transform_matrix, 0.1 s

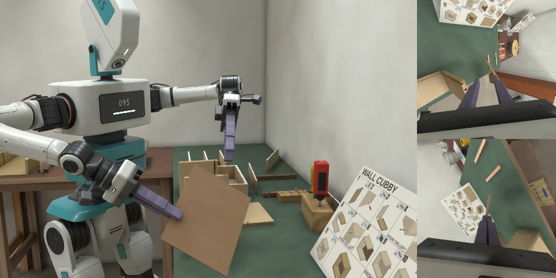R 595 -277 216, 66 51 -56, -73 24 -64, 2. L 574 -11 309, 38 -63 -68, 46 -52 73, 40. Base. Camera 1190 -973 577, -57 80 -20, 82 58 -2
right matrix: 0.193 -0.730 0.655 0.595 -0.825 0.241 0.511 -0.277 -0.531 -0.639 -0.556 0.216; gripper: 0.002
left matrix: 0.807 0.455 0.376 0.574 0.583 -0.516 -0.628 -0.011 -0.092 0.726 -0.682 0.309; gripper: 0.040
base: 0.000 0.000 0.000

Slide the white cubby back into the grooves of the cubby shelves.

right matrix: 0.195 -0.728 0.657 0.595 -0.822 0.243 0.514 -0.277 -0.534 -0.641 -0.552 0.216; gripper: 0.000
left matrix: 0.669 0.622 0.407 0.589 0.710 -0.372 -0.598 -0.055 -0.221 0.689 -0.690 0.297
